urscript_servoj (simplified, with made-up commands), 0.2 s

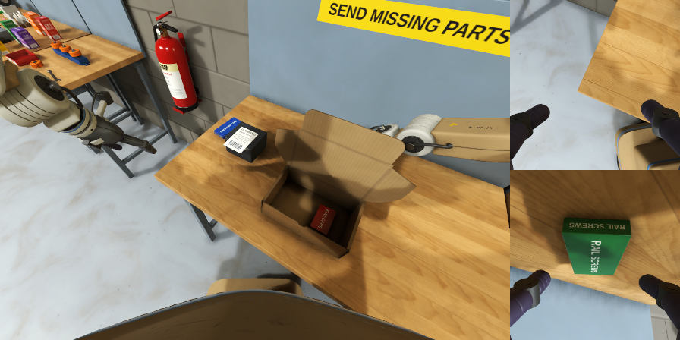R joints 88 39 -123 79 -14 -17 24, 612 -300 48, 69 16 -71, -23 97 0, 81, tips 0 -49 146, 0 48 147. L joints 123 52 -124 115 -60 -6 -127, 459 331 178, 42 -6 -91, -13 -99 0, 83, tips 0 50 147, 0 -50 147. Torso joints 497. Base. Head 0 53. Camera 97 0 559, 60 0 -80, 0 -100 0
right: servoj([1.5355, 0.6840, -2.1488, 1.3722, -0.2488, -0.2894, 0.4109])
right: rq_move(92)
right: set_thumb([0.000, -0.049, 0.146])
right: set_index([0.000, 0.048, 0.147])
left: servoj([2.1520, 0.9152, -2.1601, 2.0142, -1.0403, -0.1064, -2.2230])
left: rq_move(87)
left: set_thumb([0.000, 0.050, 0.147])
left: set_index([0.000, -0.050, 0.147])
set_torso([0.497])
set_base([0.000, 0.000, 0.0000])
set_head([0.0010, 0.9182])

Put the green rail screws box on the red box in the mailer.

right: servoj([1.4681, 0.6016, -2.1790, 1.2233, -0.1804, -0.2389, 0.4193])
right: rq_move(91)
right: set_index([0.000, 0.049, 0.147])
left: servoj([2.1477, 0.9158, -2.1615, 2.0147, -1.0369, -0.1105, -2.2239])
set_torso([0.499])
set_base([0.000, 0.000, 0.0002])
